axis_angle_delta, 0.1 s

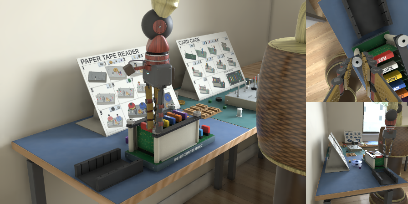R 368 352 147, 1 0 -100, 88 -48 0, 22. Base. Camera -224 1118 538, 59 -74 -32, -79 -62 -1

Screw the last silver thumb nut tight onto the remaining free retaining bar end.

position: -0.1 -0.1 0.0; rotation: -0.06 0.07 -1.00 1.0; gripper: 3.8
base: 0.0 0.0 0.0
